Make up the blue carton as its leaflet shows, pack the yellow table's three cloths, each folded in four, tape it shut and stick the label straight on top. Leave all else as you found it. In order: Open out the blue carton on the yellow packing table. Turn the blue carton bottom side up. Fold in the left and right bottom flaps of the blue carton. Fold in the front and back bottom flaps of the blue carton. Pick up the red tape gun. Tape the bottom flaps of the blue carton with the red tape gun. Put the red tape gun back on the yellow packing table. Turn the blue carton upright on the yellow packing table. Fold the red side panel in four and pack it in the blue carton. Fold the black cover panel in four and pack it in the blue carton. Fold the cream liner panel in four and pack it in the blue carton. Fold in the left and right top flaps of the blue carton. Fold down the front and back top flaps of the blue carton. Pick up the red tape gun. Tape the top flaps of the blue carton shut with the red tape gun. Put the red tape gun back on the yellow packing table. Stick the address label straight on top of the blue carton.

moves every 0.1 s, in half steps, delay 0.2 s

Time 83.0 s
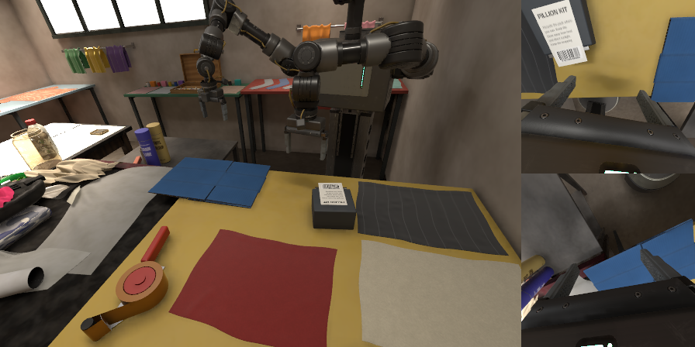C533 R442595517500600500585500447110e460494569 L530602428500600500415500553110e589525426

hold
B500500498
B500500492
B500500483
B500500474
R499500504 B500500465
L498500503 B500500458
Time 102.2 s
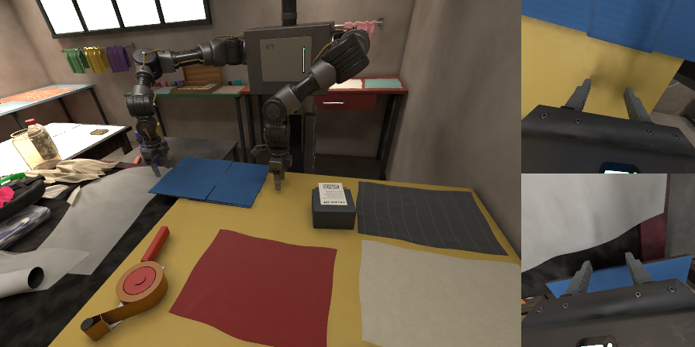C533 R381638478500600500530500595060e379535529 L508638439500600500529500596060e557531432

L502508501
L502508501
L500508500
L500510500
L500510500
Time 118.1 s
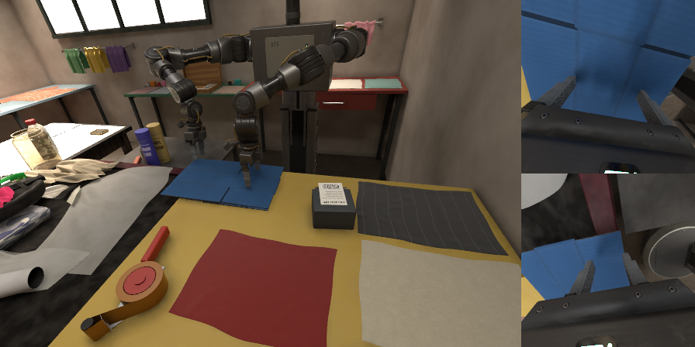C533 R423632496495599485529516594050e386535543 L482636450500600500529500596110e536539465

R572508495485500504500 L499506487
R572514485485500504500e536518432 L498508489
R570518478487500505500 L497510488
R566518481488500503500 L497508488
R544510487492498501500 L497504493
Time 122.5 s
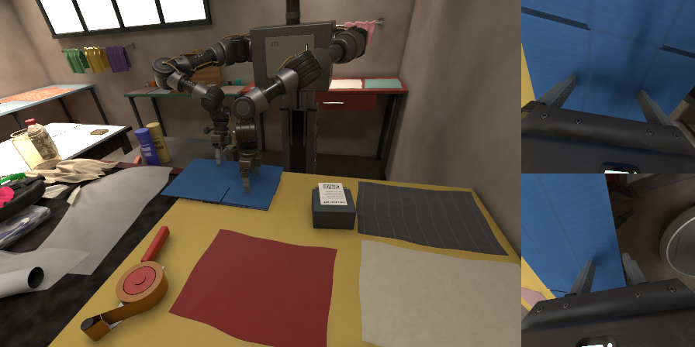C533 R445638489491594467527534590050e398544524 L481639446500600500529500596110e533542467

R501500496
R499500494
R500500500 L500500500
R500500500
hold
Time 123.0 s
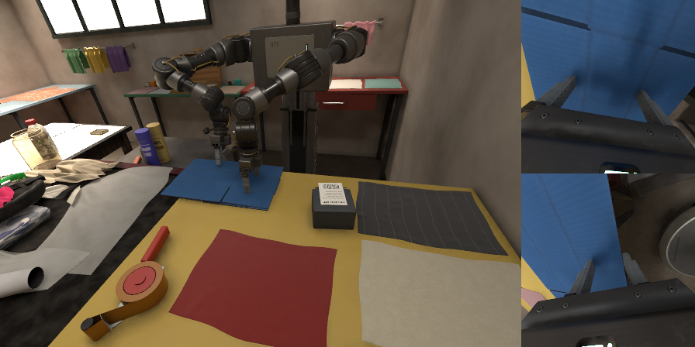C533 R445638489491594468527534590051e398544524 L481639446500600500529500596110e533542467

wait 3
L500508500
L500512500
R501500498 L501514498
R499498494
R499494494
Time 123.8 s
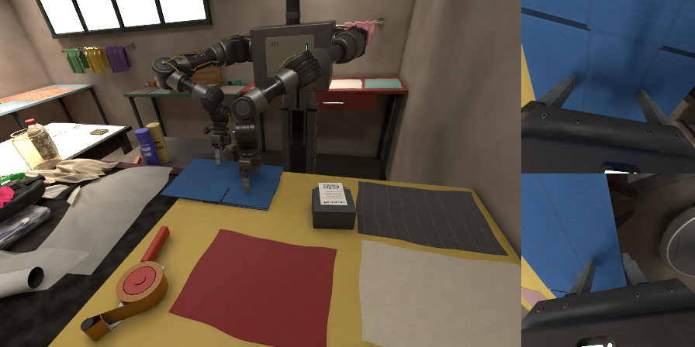C533 R445638489490594467527534590050e398544524 L481639446500600500529500596110e533543467

R498486496
R497482493499500502500
R497480493
R497480493
R499480492
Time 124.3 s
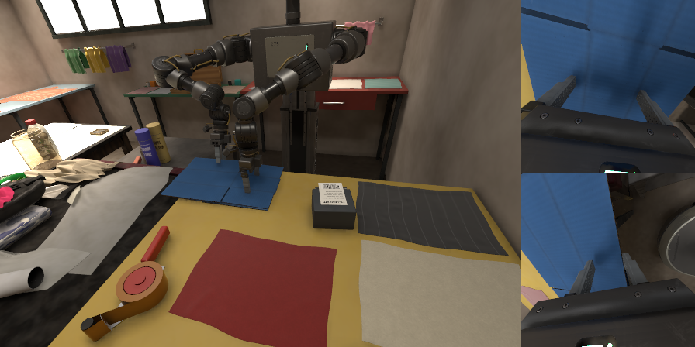C533 R445636488490594467527534590051e398542523 L481639446500600500529500596110e533543467

R498480489
R498480489
R498480486
R499480487
hold
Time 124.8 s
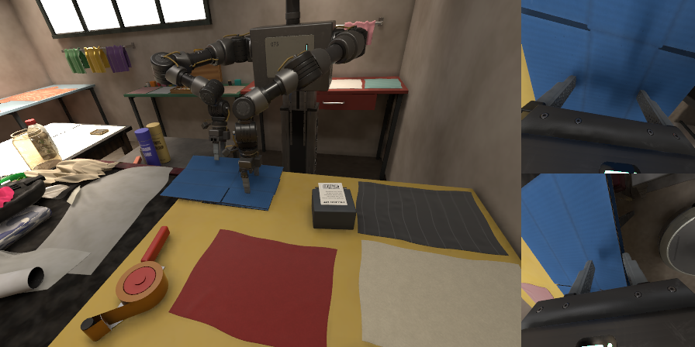C533 R444631487490594467527534590051e398538522 L481639446500600500528500596110e533543467

hold
R498502499
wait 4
R500502497
hold
hold
R500500497
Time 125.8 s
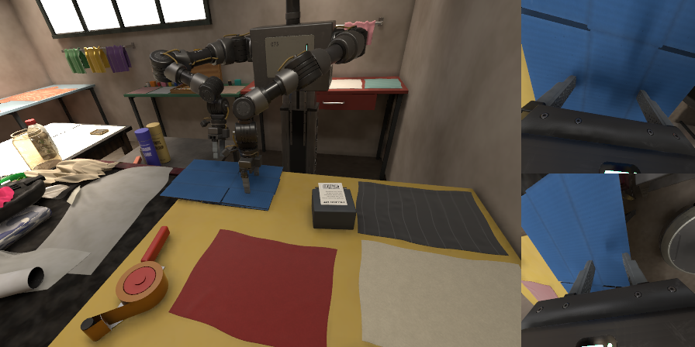C533 R444629486490594467527534590050e398537522 L481639446499600500528500596110e533543467

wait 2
R504502505489496495500
R508500513478492489500
R509500521470490486500
R510498520470490486500
R512500521470490486500
R513498519469488488500
